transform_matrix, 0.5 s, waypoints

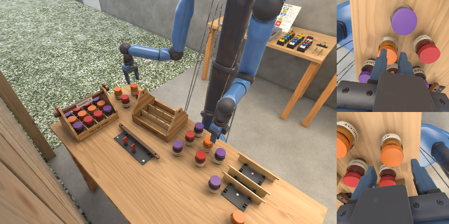R 322 -438 949, 0 18 -98, -100 -1 0, 68. L 361 268 960, 0 -4 -100, 100 2 0, 24. Base. Camera 996 540 1759, -53 -50 -69, -69 72 1
right matrix: 0.010 -1.000 0.001 0.322 -0.984 -0.009 0.178 -0.438 -0.178 -0.003 -0.984 0.949; gripper: 0.068
left matrix: -0.020 1.000 0.003 0.361 0.999 0.020 -0.040 0.268 -0.040 0.003 -0.999 0.960; gripper: 0.024
base: 0.000 0.000 0.000

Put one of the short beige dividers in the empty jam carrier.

right matrix: 0.010 -1.000 0.001 0.322 -0.984 -0.010 0.177 -0.438 -0.177 -0.002 -0.984 0.949
left matrix: -0.003 1.000 0.001 0.291 1.000 0.003 -0.003 0.449 -0.003 0.001 -1.000 0.925
